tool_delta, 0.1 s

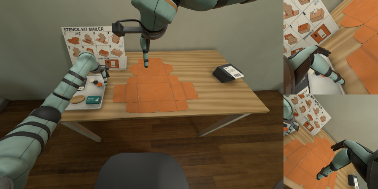R 15 213 322, 0 100 0, 0 0 100, 81, tips 13 -10 103, 18 89 104, 3 90 105. L -231 482 460, 15 97 -21, 13 -23 -96, 81, tips 13 10 103, 18 -89 104, 3 -90 105. Base. Head 0 46. Camera 1335, 0 82 58, 100 0 0

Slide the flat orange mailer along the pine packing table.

R500500500500500500500 L562498498501488509500
